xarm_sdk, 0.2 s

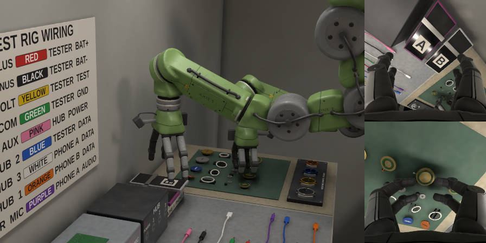R 404 39 826, 0 0 -100, -71 71 0, 32, tips 18 -24 130, 18 24 130, -18 23 131, -18 -24 131. L 434 357 932, 1 0 -100, 88 -48 1, 126, tips 18 74 147, 18 -74 147, -18 -74 147, -18 74 147. Base. Camera -363 1279 1412, 61 -74 -29, -77 -64 2
right.set_servo_cartesian([403.9, 39.2, 825.7, -179.9, 0.1, -135.2])
right.set_gripper_position(217)
right.move_thumb(18.4, -23.8, 130.4)
right.move_index(18.4, 24.4, 130.2)
right.move_middle(-18.4, 23.5, 130.6)
right.move_ring(-18.4, -23.6, 130.5)
left.set_servo_cartesian([433.8, 357.3, 932.3, 179.6, 0.0, 61.3])
left.set_gripper_position(850)
left.move_thumb(18.4, 74.0, 146.6)
left.move_index(18.4, -74.1, 146.5)
left.move_middle(-18.4, -74.1, 146.5)
left.move_ring(-18.4, 74.1, 146.5)
base.move(0.0, 0.0, 0.0)

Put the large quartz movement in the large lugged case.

right.set_servo_cartesian([403.2, 39.2, 825.0, -179.9, 0.1, -135.3])
right.set_gripper_position(218)
right.move_thumb(18.4, -24.4, 130.4)
right.move_index(18.4, 24.3, 130.3)
right.move_middle(-18.4, 23.6, 131.3)
right.move_ring(-18.4, -24.5, 130.0)
left.set_servo_cartesian([433.7, 357.4, 932.3, 179.5, 0.0, 61.3])
